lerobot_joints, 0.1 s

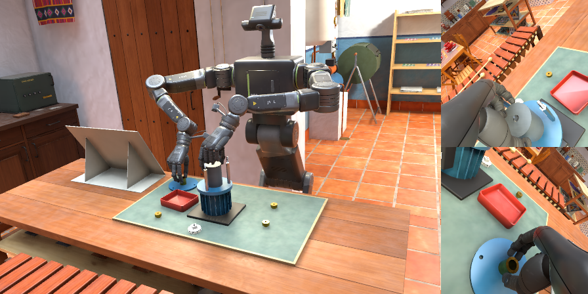R joints 84 60 -119 120 26 -54 88, 417 -243 891, 0 0 -100, 100 4 0, 28, tips 15 24 125, 24 68 126, 6 68 125, -10 43 56, -22 42 51. L joints 86 23 -89 85 64 -58 48, 565 2 1041, -4 -10 -99, -93 38 0, 43, tips 15 -6 125, 15 -85 125, 6 -43 74, -10 -40 66, -21 -39 60. Torso joints 377. Base. Camera 1572 613 1519, -82 -47 -33, -47 88 -7
{"right_j1.pos": 84.3, "right_j2.pos": 59.7, "right_j3.pos": -118.9, "right_j4.pos": 120.4, "right_j5.pos": 26.1, "right_j6.pos": -53.7, "right_j7.pos": 87.6, "right_grip.pos": 30, "right_thumb_x.pos": 15.4, "right_thumb_y.pos": 24.4, "right_thumb_z.pos": 124.6, "right_index_x.pos": 24.3, "right_index_y.pos": 67.8, "right_index_z.pos": 126.2, "right_middle_x.pos": 6.2, "right_middle_y.pos": 67.8, "right_middle_z.pos": 125.2, "right_ring_x.pos": -10.4, "right_ring_y.pos": 43.0, "right_ring_z.pos": 56.1, "right_little_x.pos": -22.1, "right_little_y.pos": 41.9, "right_little_z.pos": 51.3, "left_j1.pos": 86.4, "left_j2.pos": 23.0, "left_j3.pos": -88.9, "left_j4.pos": 85.0, "left_j5.pos": 64.4, "left_j6.pos": -58.3, "left_j7.pos": 48.3, "left_grip.pos": 45, "left_thumb_x.pos": 15.5, "left_thumb_y.pos": -6.3, "left_thumb_z.pos": 124.6, "left_index_x.pos": 15.3, "left_index_y.pos": -85.2, "left_index_z.pos": 125.4, "left_middle_x.pos": 6.1, "left_middle_y.pos": -43.4, "left_middle_z.pos": 73.8, "left_ring_x.pos": -9.7, "left_ring_y.pos": -40.0, "left_ring_z.pos": 65.7, "left_little_x.pos": -21.3, "left_little_y.pos": -39.0, "left_little_z.pos": 59.5, "t1.pos": 377.3, "forward.pos": 0.0, "left.pos": 0.0, "turn_left.pos": 0.0}

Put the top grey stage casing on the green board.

{"right_j1.pos": 87.6, "right_j2.pos": 61.2, "right_j3.pos": -117.9, "right_j4.pos": 122.7, "right_j5.pos": 30.3, "right_j6.pos": -55.3, "right_j7.pos": 84.7, "right_grip.pos": 44, "right_thumb_x.pos": 15.4, "right_thumb_y.pos": 18.4, "right_thumb_z.pos": 124.6, "right_index_x.pos": 24.0, "right_index_y.pos": 75.4, "right_index_z.pos": 125.2, "right_middle_x.pos": 6.2, "right_middle_y.pos": 74.7, "right_middle_z.pos": 125.3, "right_ring_x.pos": -10.4, "right_ring_y.pos": 42.0, "right_ring_z.pos": 60.1, "right_little_x.pos": -22.1, "right_little_y.pos": 40.9, "right_little_z.pos": 54.3, "left_j1.pos": 86.5, "left_j2.pos": 23.1, "left_j3.pos": -88.9, "left_j4.pos": 85.1, "left_j5.pos": 64.3, "left_j6.pos": -58.3, "left_j7.pos": 48.4, "left_grip.pos": 31, "left_thumb_x.pos": 15.4, "left_thumb_y.pos": -15.4, "left_thumb_z.pos": 124.6, "left_index_x.pos": 15.3, "left_index_y.pos": -80.2, "left_index_z.pos": 125.4, "left_middle_x.pos": 6.0, "left_middle_y.pos": -44.2, "left_middle_z.pos": 74.2, "left_ring_x.pos": -9.7, "left_ring_y.pos": -40.0, "left_ring_z.pos": 65.9, "left_little_x.pos": -20.8, "left_little_y.pos": -39.1, "left_little_z.pos": 59.2, "t1.pos": 377.4, "forward.pos": -0.1, "left.pos": 0.2, "turn_left.pos": 0.0}
